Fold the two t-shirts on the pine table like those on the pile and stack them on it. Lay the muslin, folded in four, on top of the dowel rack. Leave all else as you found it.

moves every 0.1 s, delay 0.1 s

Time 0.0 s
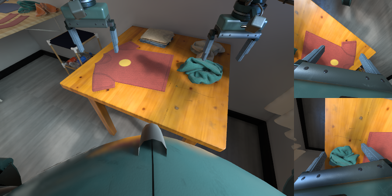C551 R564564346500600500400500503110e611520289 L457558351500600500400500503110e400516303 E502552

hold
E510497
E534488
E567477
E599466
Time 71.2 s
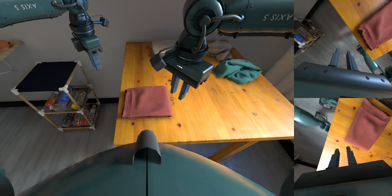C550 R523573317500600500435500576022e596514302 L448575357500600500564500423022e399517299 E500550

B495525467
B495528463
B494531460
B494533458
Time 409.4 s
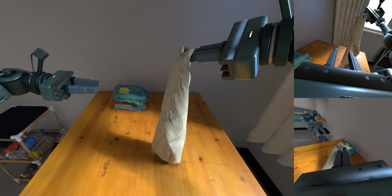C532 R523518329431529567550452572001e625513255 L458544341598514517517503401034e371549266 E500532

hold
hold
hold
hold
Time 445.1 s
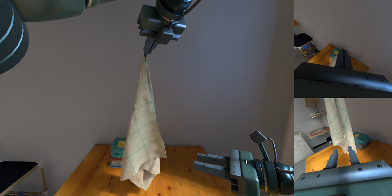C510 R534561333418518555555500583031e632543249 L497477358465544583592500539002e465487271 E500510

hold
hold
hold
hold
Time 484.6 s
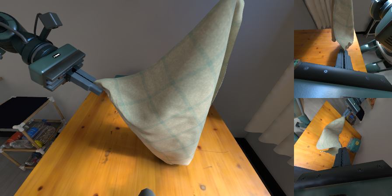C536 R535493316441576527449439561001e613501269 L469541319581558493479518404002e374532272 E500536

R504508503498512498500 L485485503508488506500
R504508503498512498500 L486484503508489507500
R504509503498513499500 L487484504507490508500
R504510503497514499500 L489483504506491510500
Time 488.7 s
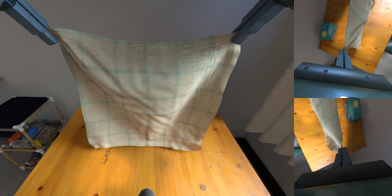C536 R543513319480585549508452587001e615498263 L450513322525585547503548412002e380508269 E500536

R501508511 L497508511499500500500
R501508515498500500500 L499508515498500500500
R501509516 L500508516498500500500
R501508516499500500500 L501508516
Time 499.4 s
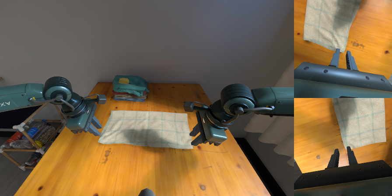C536 R540597321480596517512486598029e618525280 L452597332522596516505515401025e377536279 E500536

R484499503496517500500 L519497523497482500500e522493525
R483499502496517500500 L519497522497483500500e524491524
R483499502496517499500 L519497522497483500500e525493523
R484499502496517499500 L519497522497483500500e524498521
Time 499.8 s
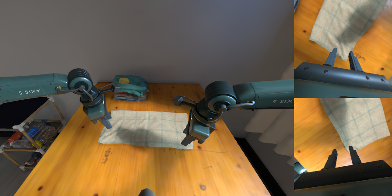C536 R533596322484598515537491593037e610522288 L460596342517597516530510405038e387533290 E500536

R484499503496517500500 L519497521498483500500e524498519
R483499502496517500500 L519497521498483501500
R483500502496517500500 L519497522497483501500
R483501502497517500500e479494513 L519499521497483500500
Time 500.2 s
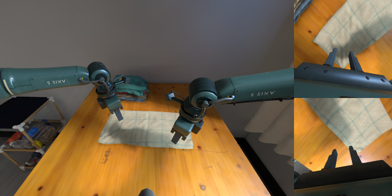C536 R525596323489599513559496581037e602520295 L468594352512598516554507416038e398532299 E500536

R483502503497517500500e479494512 L520501519498483500500
R483503503497517500500 L520503517498483500500
R482505503497517500500 L520505517498483500500
R482507503498517500500 L520507516499483500500
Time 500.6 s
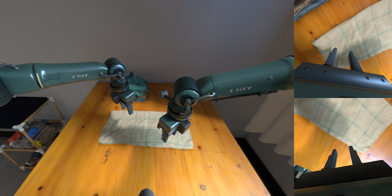C536 R518597324493599511578499563037e592518301 L477595360508599514574503432038e411532306 E500536

R481508503498517500500 L520509514499483500500
R481508502498517500500 L520509513498483500500
R481508502498517500500 L520509513498483499500
R482508503498517499500 L520510513499483500500
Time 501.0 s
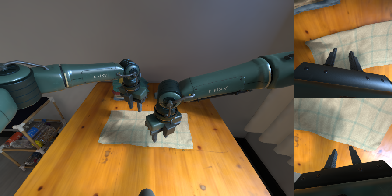C536 R510601325496599509591500541037e582519306 L485599366505599513589502454038e424534311 E500536

R482509503498517499500 L520510513499483500500
R482509503498517500500 L520510513499483500500
R482509503499517500500 L520510513498483500500
R481508503499517500500 L520510513498483500500
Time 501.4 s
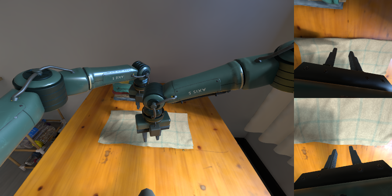C536 R502604326499600507599500516037e572521309 L494603372502599512598501478038e438538313 E500536

R482508502498516500500 L519509512499484499500
R489505502499510500500 L512506508500490500500
hold
hold
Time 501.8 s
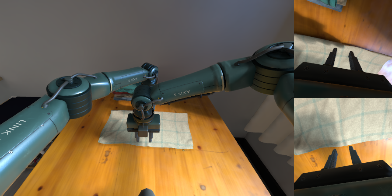C536 R496607327501600505600500497037e564524311 L500606376500599510600500497038e454542312 E500536

hold
R500505500 L499505501
R501510501 L500511501
R501512501 L500514501
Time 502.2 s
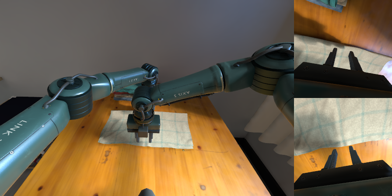C536 R496608327500600506600500497037e564524311 L500607376500599511600500496038e453542312 E500536

R501512502e497503501 L500513501
R500512501 L500513501
R500512501 L501514502
R501512501 L501514502
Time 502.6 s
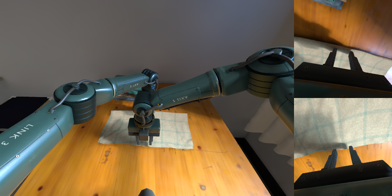C536 R496614328500600506600500497037e563526312 L500613377500599511600500496038e455546312 E500536

R501511501 L500513501
R500507501 L499507501
L500504500
hold
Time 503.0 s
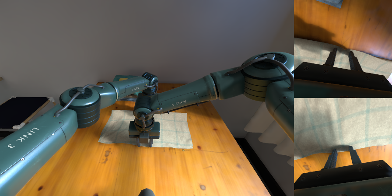C536 R497618328500600506600500497037e562529313 L500617378500599511600500496038e457549311 E500536

hold
hold
hold
R500501501
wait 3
R500502500 L500503500
hold
hold
R500502500499500500494 L500503500499500499494
hold
R500502500500500500494 L500503500500500500494
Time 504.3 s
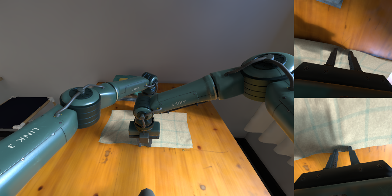C536 R497618328501600505600499497032e562529313 L500617378501599510600500496032e458549311 E500536

L501503500500500500494
R500502500500500500494 L501503500500500500494
L501503499500500500494
R500502500500500501494 L500503499500500500494
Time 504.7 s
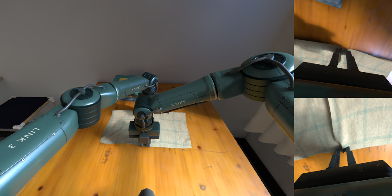C536 R497618328501600505600499497020e562529313 L500617378500599511600500496021e458549311 E500536

L500503500500500500494
R500502500500500500495 L500503500500500500494
L500503500499500500495
R500502500500500500497 L500503500499500500496
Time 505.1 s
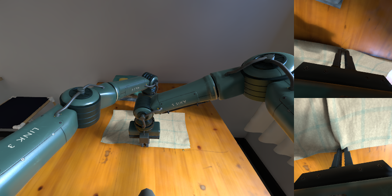C536 R497618328501600506600500497009e562529313 L500617378500599511600500496011e457549311 E500536

hold
R500502500499500500497 L499503499500500500497
hold
hold
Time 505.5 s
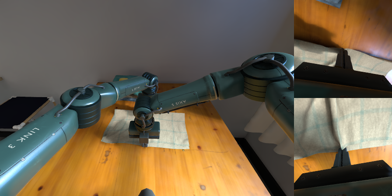C536 R497618328501600505600500497001e562529313 L500617377501599511600500496002e458549311 E500536

hold
L499503500500500500497
R500502500500500500504
hold
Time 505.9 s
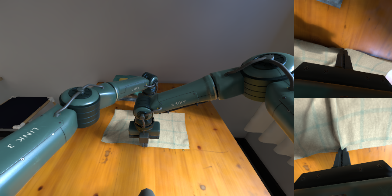C536 R497618328501600505600500497002e562529313 L500617377501599511600500496002e457549311 E500536

L499503500499500500504
hold
hold
hold
R500495500 L499496499
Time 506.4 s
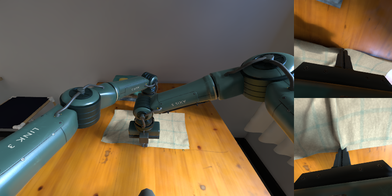C536 R497618329501600505600500497002e562529313 L500617377501599510600499496002e458549311 E500536

R500488499 L499489498
R500483499 L500483498
R500483499 L500482498
R500483499499500500500 L500483498
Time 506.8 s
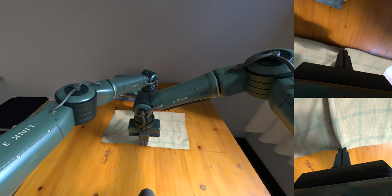C536 R497613328501600505600500497002e563527312 L500613377501599510600500496002e455546312 E500536

R501483498 L500483499499500500500
R501483499 L500483498
R500483499 L500483498
R500483499499500500500 L499484498
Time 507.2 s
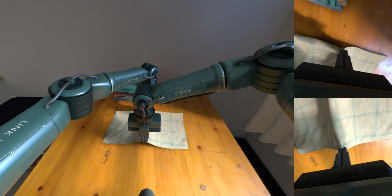C536 R497606327501600504600500497002e565523311 L500605376501600509600499496002e454542312 E500536

R500484499 L500485498499500500500
R500491499 L500490499
R500497500
hold
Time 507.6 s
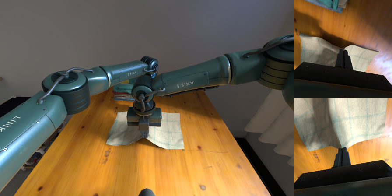C536 R497600327500600504600500497002e566520310 L500599375501600509600500496002e453539312 E500536

hold
hold
R500491499 L500491499
R500481499500501500500 L500482499500501500500
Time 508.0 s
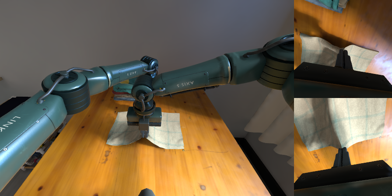C536 R497599327501600503600500497002e566520310 L500599375501600508600500496002e453539312 E500536

R500477499 L500476498
R501478499500501500500 L500477498500501501500
R501478499500501500500 L500478498500501500500
R500477499500502500500 L500478498500502500500
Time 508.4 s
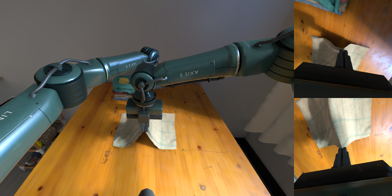C536 R497590327500600504600500495002e567516308 L500589374500600509600500495002e452534312 E500536

R500477499 L499478498
R500478498 L500478497
R501478498 L500478497
R501478497500499499500 L499478497500499499500
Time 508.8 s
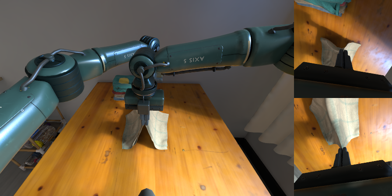C536 R497580326500600504600500494002e568511307 L500579373501600509600500494002e451529311 E500536

R501478497500498498500e499486494 L498478497
R501478496 L498478496500498499500
R501477495499498499500 L498477496500498499500
R502478495499498499500 L498478496500498498500
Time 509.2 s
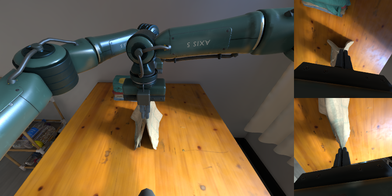C536 R498570325502600504600498496002e568506304 L499570372502600509600498496002e449524311 E500536

R503480496500497498500 L497480496499497498500
R504482497501495498500 L496482495500495498500
R507487497500492498500 L494487494500492498500
R509492497500489497500 L491491494500489498500
